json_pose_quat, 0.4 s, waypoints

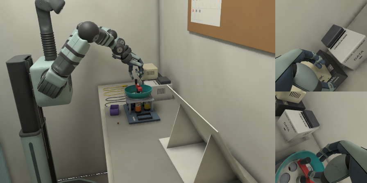R 498 8 216, 3 -4 -100, 97 26 2, 33, tips 13 17 104, 20 64 105, 6 62 105, -9 34 52. L 540 260 197, 1 0 -100, -100 1 -1, 45, tips 12 -10 105, 20 -68 105, 6 -68 105, -9 -34 55. Base. Camera 288 -1310 620, 15 93 -35, 98 -18 -5
{"right": {"position": [0.498, 0.008, 0.216], "rotation": [0.023, 0.609, 0.793, -0.006], "gripper": 0.033, "thumb": [0.013, 0.017, 0.104], "index": [0.020, 0.064, 0.105], "middle": [0.006, 0.062, 0.105], "ring": [-0.009, 0.034, 0.052]}, "left": {"position": [0.540, 0.260, 0.197], "rotation": [0.005, -0.704, 0.710, -0.002], "gripper": 0.045, "thumb": [0.012, -0.010, 0.105], "index": [0.020, -0.068, 0.105], "middle": [0.006, -0.068, 0.105], "ring": [-0.009, -0.034, 0.055]}, "base": [0.000, 0.000, 0.000]}

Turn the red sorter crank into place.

{"right": {"position": [0.499, 0.023, 0.212], "rotation": [0.003, 0.609, 0.793, 0.003], "gripper": 0.034, "thumb": [0.013, 0.016, 0.104], "index": [0.020, 0.063, 0.105], "ring": [-0.009, 0.034, 0.055]}, "left": {"position": [0.541, 0.260, 0.196], "rotation": [0.005, -0.705, 0.710, -0.002], "thumb": [0.012, -0.011, 0.105]}}
